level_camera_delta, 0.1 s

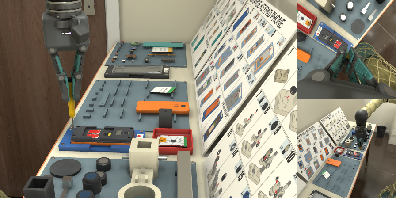R -156 278 708, -1 100 0, -97 -1 -26, 6. Base. Camera 404, 0 39 92, 100 0 0

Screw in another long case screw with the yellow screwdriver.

R500498500501450501494 B500500500
